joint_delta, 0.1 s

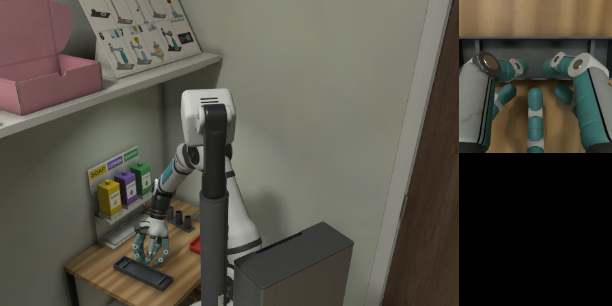R joints 0 27 110 27 57 10, 513 98 833, -18 38 -91, 85 -40 -34, 31, tips 0 -27 147, 25 -9 146, 19 26 147, -6 9 142, -31 -10 147. Torso joints 568. Camera -601 530 1802, 74 -51 -43, -56 -83 2

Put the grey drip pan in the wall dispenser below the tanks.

R500529502510472483503t500500500i500500500m500500500r497504504l500500500
